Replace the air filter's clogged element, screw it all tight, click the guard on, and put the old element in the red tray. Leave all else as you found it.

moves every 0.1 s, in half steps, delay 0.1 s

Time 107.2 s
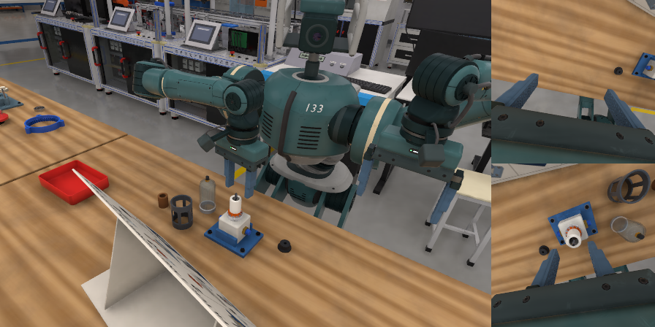C531 R506603394501600500424501565048e448558440 L571580356499600500417499556110e639535387

R586540532500492500500
R581550518500492500500
R569558489500490500500
R555562462500490500500
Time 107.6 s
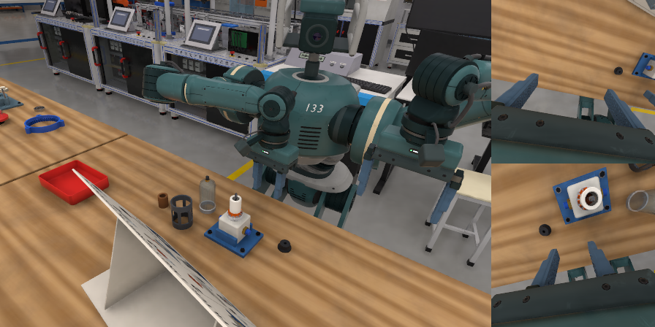C531 R524612398500600500420500560048e458561431 L572580356499600500417499556110e639535387

R540558443500492498500
R525548438500494498500
R514536449
R508522467498498500500
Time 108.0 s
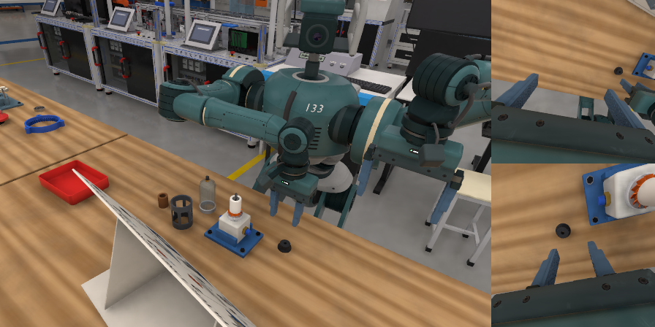C531 R531624387500600500417500556048e467567424 L571581356499600500417499556110e639535387

R505510484
hold
hold
R498512500
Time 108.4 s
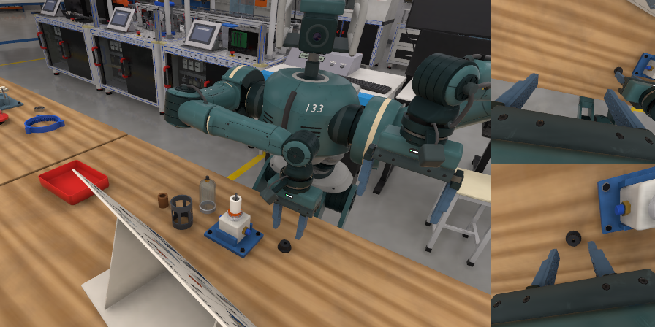C531 R532626384500600500417500556048e468568423 L571581356499600500417499556110e639535387

R498526500
R500538500
R500544500
R500538500
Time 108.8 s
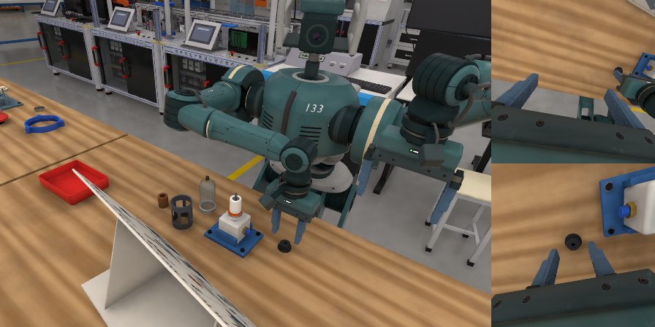C531 R532632384500600500417500556048e468572423 L571581356499600500417499556110e639535387

R500526500
R500512500
R500504500
hold
